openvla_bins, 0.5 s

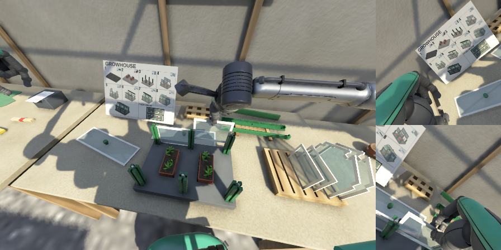R 90 -14 432, 0 67 75, 20 -73 65, 0, tips 15 39 124, 25 52 126, 5 53 125, -10 43 56, -22 42 51. L -486 -110 354, -1 71 70, -25 68 -69, 19, tips 15 -23 124, 15 -70 125, 7 -44 74, -10 -40 66, -21 -39 59. Base. Head -6 37. Camera 493, 1 -72 -70

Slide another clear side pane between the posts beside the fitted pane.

127 156 155 128 128 128 0 128 128 128 128 128 128 128 128 128 128 128 128 128 128 128 128 128 128 128 128 128 50 128 128 128 128 128 128 128 128 128 128 128 128 128 128 128 128 128 128 128 128
